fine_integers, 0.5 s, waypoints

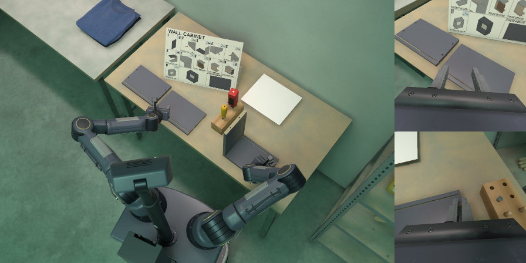R 532 -290 46, 67 -32 -67, -43 -90 0, 6. L 560 332 129, 74 20 -64, 26 -97 0, 50. Base. Camera -284 -342 1924, 39 22 -89, 42 -91 -4
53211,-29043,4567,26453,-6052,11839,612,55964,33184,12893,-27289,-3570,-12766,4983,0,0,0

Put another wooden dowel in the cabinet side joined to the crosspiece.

53145,-29020,3513,26494,-6049,11746,0,55997,33164,12878,-27294,-3563,-12739,4983,3,-2,1
